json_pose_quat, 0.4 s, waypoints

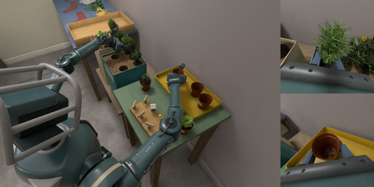R 789 -39 54, 80 34 -50, 39 -92 -1, 66. L 763 372 120, 78 -32 -53, -37 -93 0, 32. Base. Camera 61 -384 770, 48 46 -75, 65 -76 -5
{"right": {"position": [0.789, -0.039, 0.054], "rotation": [0.103, -0.850, -0.168, -0.489], "gripper": 0.066}, "left": {"position": [0.763, 0.372, 0.120], "rotation": [0.094, 0.859, -0.165, 0.475], "gripper": 0.032}, "base": [0.000, 0.000, 0.000]}

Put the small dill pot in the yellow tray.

{"right": {"rotation": [0.105, -0.849, -0.172, -0.488], "gripper": 0.082}, "left": {"position": [0.763, 0.372, 0.121], "rotation": [0.098, 0.859, -0.170, 0.473], "gripper": 0.048}}
